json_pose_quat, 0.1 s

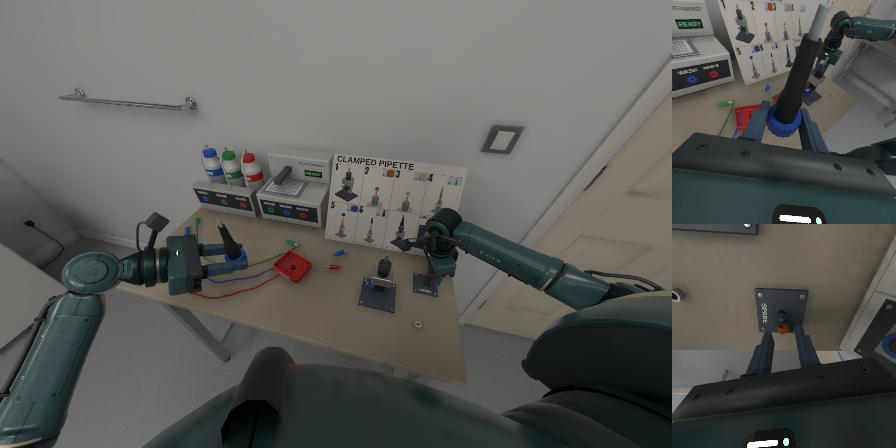R 406 -390 45, -5 -17 -98, 97 -23 -1, 30. L 455 104 227, 26 -88 -39, -96 -28 -1, 40. Base. Camera 110 -21 599, 71 -18 -68, -25 -97 0
{"right": {"position": [0.406, -0.390, 0.045], "rotation": [0.054, 0.780, 0.619, -0.073], "gripper": 0.030}, "left": {"position": [0.455, 0.104, 0.227], "rotation": [0.327, 0.665, -0.504, 0.444], "gripper": 0.040}, "base": [0.000, 0.000, 0.000]}

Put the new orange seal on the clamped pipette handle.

{"right": {"position": [0.406, -0.390, 0.041], "rotation": [0.053, 0.781, 0.618, -0.073]}, "left": {"gripper": 0.001}}
